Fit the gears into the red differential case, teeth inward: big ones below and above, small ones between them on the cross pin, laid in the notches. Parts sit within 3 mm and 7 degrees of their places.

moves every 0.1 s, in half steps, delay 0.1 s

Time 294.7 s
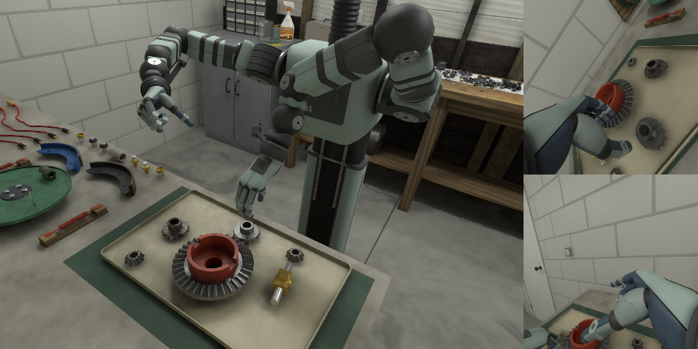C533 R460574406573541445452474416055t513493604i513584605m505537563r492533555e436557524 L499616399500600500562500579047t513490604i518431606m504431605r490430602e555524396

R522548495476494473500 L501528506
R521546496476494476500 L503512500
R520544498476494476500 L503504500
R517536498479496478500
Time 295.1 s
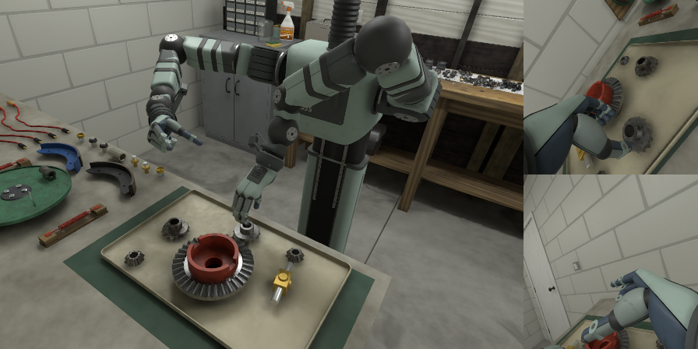C533 R464583405581517444450469419055t513493604i513584605m505537563r492533555e434563516 L498621400500600500562500579047t513490604i518431606m504431605r490430602e552526396

R514528498482496483500
R511518499489498488500
R510512500492498494500
R507504501495500496500
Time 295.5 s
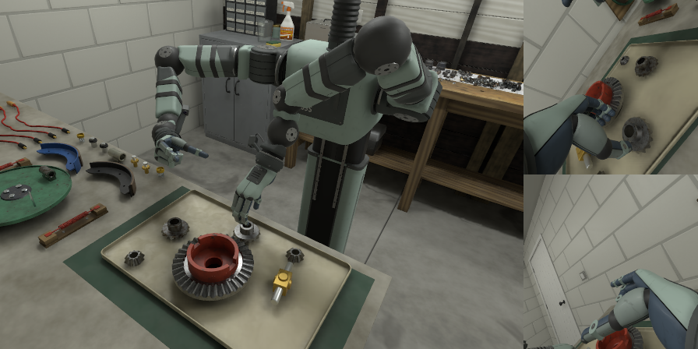C533 R466589405583502445448466421055t513493604i513584605m505537563r492533555e433568510 L498621400500600500562500579047t513490604i518431606m504431605r490430602e552526396

hold
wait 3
L504498501
R504496501
L504498501
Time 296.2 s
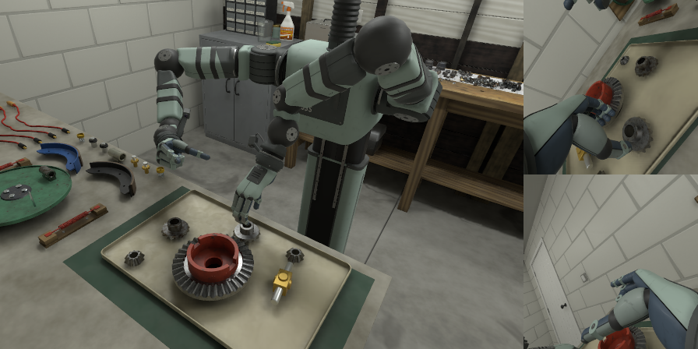C533 R467589405583500445448466422055t513493604i513584605m505537563r492533555e433569509 L498621400500600500562500579047t513490604i518431606m504431605r490430602e553526396

hold
hold
L503506500
L501516498
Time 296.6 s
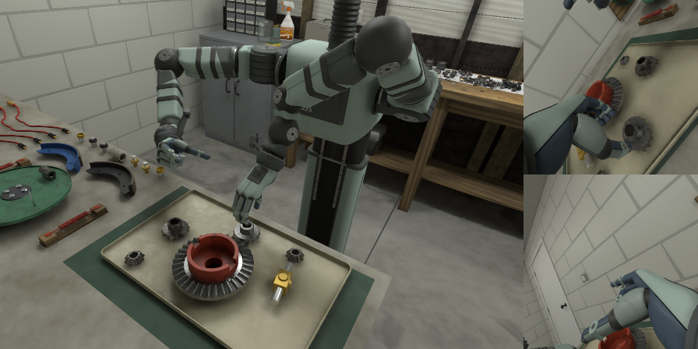C533 R467589405583500445448466422055t513493604i513584605m505537563r492533555e433569509 L498622400500600500562500579047t513490604i518431606m504431605r490430602e552526396

L501526496501502498500
L500532497
L501534498502500501500
L503534500t500498500i500501500m500502500r500502500
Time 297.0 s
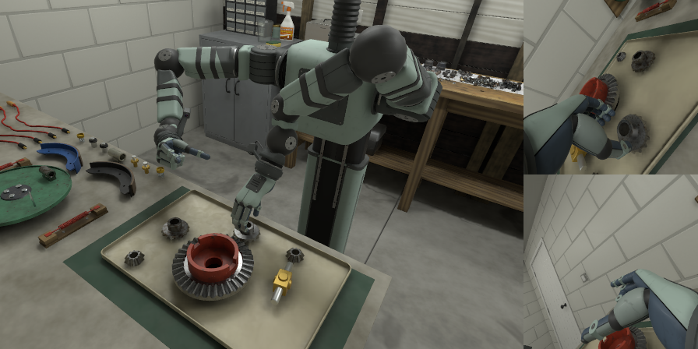C533 R467589405583500445448466422055t513493604i513584605m505537563r492533555e433569509 L498628399500600500562499578047t513490604i518431606m504431605r490430602e550531395

L503526502t500495500i500504500m500505500r500505500
L503516502t500495500m500505500r500505500
L502508501t500495500i500505500m500505500r500505500
Lt500496500i500505500m500505500r500505500
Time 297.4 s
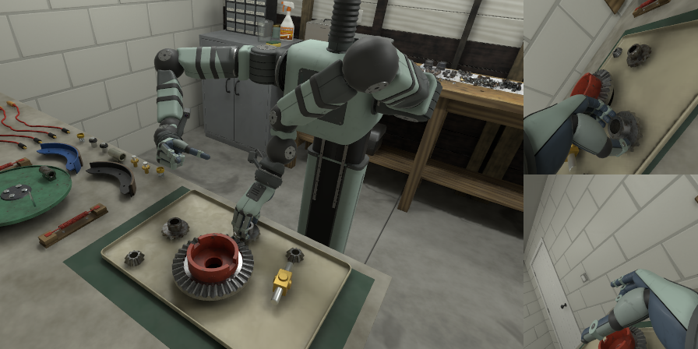C533 R467589405583500445448466422055t513493604i513584605m505537563r492533555e433569509 L498632399500600500562500578038t513486604i518435606m504436605r490435602e548534395

Lt500496500i500506500m500505500r500505500
Lt500496500i500506500m500505500r500505500
Lt500496500i500507500m500505500r500505500
Lt500501500i500501500m500505500r500505500
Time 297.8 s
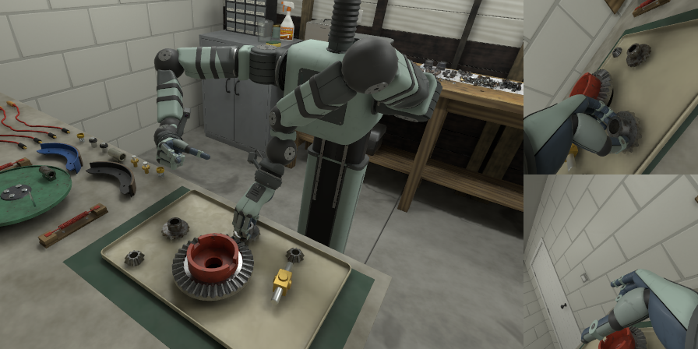C533 R467589405583500445448466422055t513493604i513584605m505537563r492533555e433569509 L498633399500600500562500578030t513483605i518440606m504441606r490441602e548534395

Lt500496499i500504499m500501499r500506500
Lt501487497i500508498m500502499
Lt502478494i500512496m500504498
Lt502477494i499513496m500505498
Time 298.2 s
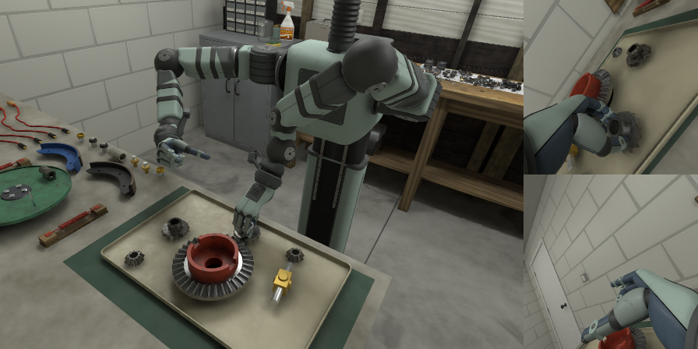C533 R467589405583500445448466422055t513493604i513584605m505537563r492533555e433569509 L498633399500600501562500578028t513482604i518441606m503442605r490447602e548534395

Li499514496m500506498r500501500
hold
R506498499 L503496500
R512498494 L503484500
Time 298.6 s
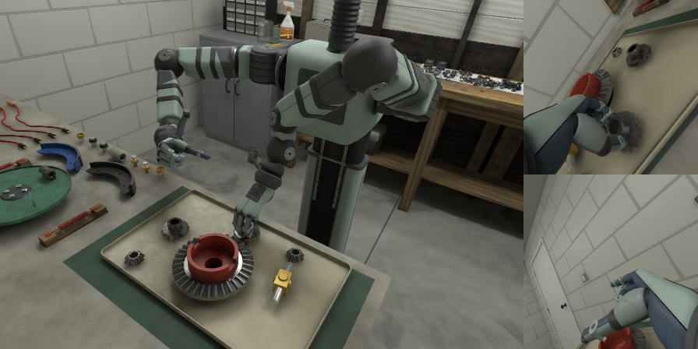C533 R467589405583500445448466422055t513493604i513584605m505537563r492533555e433569509 L498633399500600501562500578027t513481604i518441605m503442605r490448602e548534395

R523498487 L503472500e515488494
R540498478 L504460498504500508500e531482484
R552498470 L505452494510500516500
R555498470 L506456489515498522500
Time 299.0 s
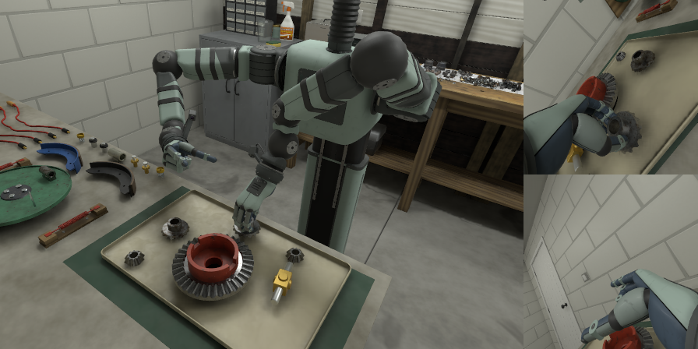C533 R473589400583500445448466422055t513493604i513584605m505537563r492533555e433569503 L498626399495600504562500578027t513481604i518441605m503442605r490448602e555530391

R548500472 L508462486519498528500
R536500480 L507466488522498530500
R524498489 L506466487522498530500
R514496496 L504468488522498530500
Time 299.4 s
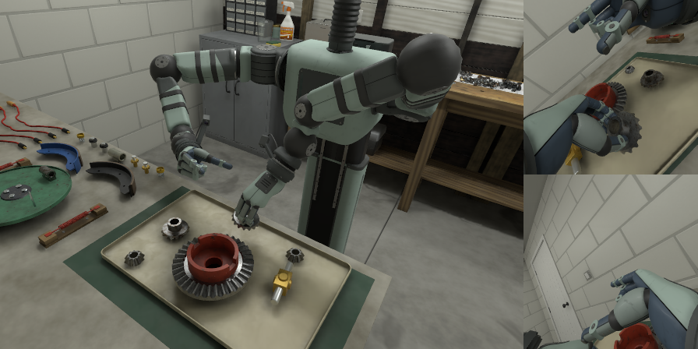C533 R481589395583500445448466422055t513493604i513584605m505537563r492533555e433570496 L498619396475595519561501579027t512481604i518441605m503442605r490448602e572531382

L504468488521498532500
L507468488521498532500
L507468488522498530500
L506468487522498530500
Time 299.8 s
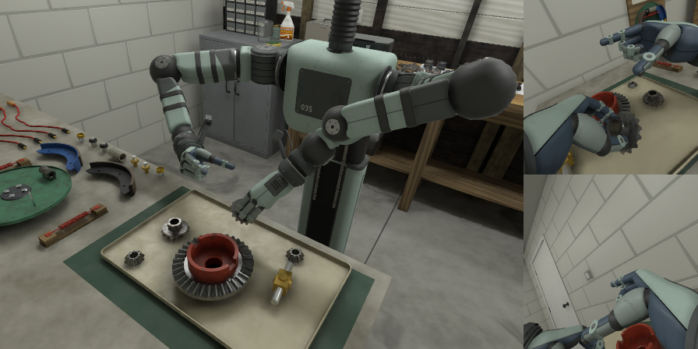C533 R482589395583500445448466422055t513493604i513584605m505537563r492533555e433570496 L498612394454583532560502580027t512481604i518441605m503442605r490448602e590538374

L506468487523498532500
L506470487522498533500e570556489
L504470488521498532500e562556493
L503470490522498530500e551552497
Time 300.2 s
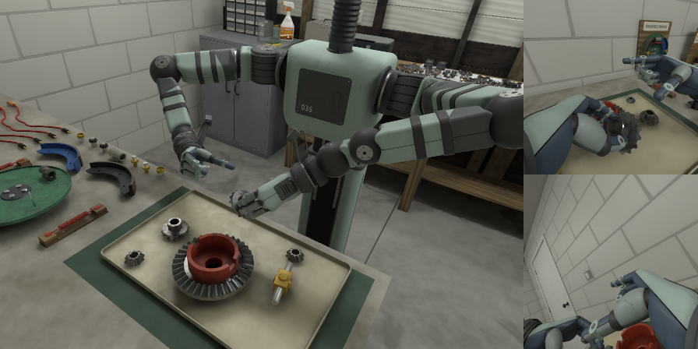C533 R482589395583500445448466422055t513493604i513584605m505537563r492533555e433570496 L498606391437565544558502581027t512481604i518441605m503442605r490448602e605548372

L503468487523498532500
L504470488521498532500
L503470490521498532500
L502470491521498532500
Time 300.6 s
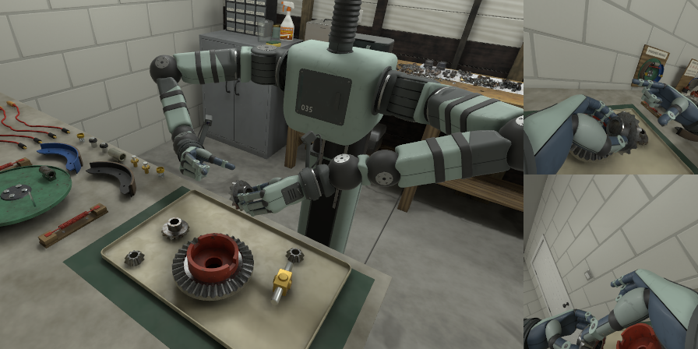C533 R482589395583500445448466422055t513493604i513584605m505537563r492533555e433570496 L498599389425541551557501582027t511481604i518441605m503442605r490448602e613557372

L500470490522498533500
L503472490522498530500
L503474490520498529500
L502476491517498527500t505479494m501507498
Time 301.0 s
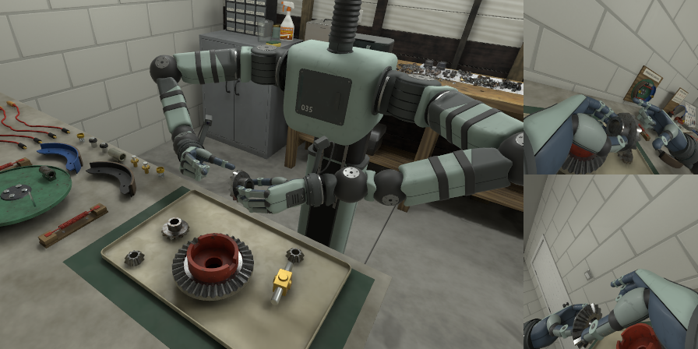C533 R482589395583500445448466422055t513493604i513584605m505537563r492533555e433570496 L497593386418516555556501583027t511481604i518441605m503442605r490448602e616565372

L501480496515498522500
L501484498510500516500
L500488500507500511500
hold
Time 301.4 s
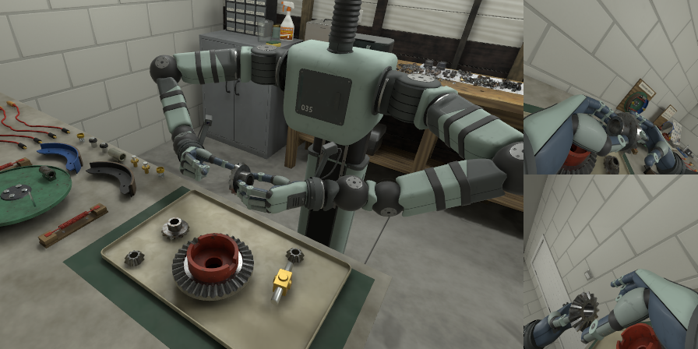C533 R482589395583500445448466422055t513493604i513584605m505537563r492533555e433570496 L497589385417501555555500583027t513481604i518441605m503442605r490448602e615568372

hold
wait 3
R500500503
L502498504
hold
